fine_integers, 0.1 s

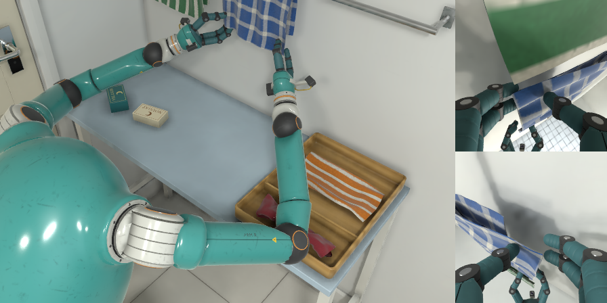R 716 -77 313, 67 62 41, 53 -1 -85, 30, tips 0 -24 146, 12 24 147, -12 24 147. L 715 125 328, 66 -62 42, -53 1 85, 31, tips 0 24 146, 12 -24 147, -12 -24 147. Base. Camera -223 -694 966, 56 48 -68, 66 -75 1
71614,-7687,31345,-11822,2725,-10560,3023,0,-2355,14572,1151,2375,14657,-1151,2381,14654,71531,12542,32796,11666,2719,10518,3077,0,2419,14559,1152,-2365,14669,-1152,-2373,14658,0,0,0

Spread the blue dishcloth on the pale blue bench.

71619,-7691,31339,-11822,2726,-10562,2044,0,-1753,14572,1152,1875,14657,-1151,1881,14654,71531,12540,32782,11665,2719,10517,2190,0,1918,14559,1151,-1865,14669,-1152,-1873,14658,0,-20,0
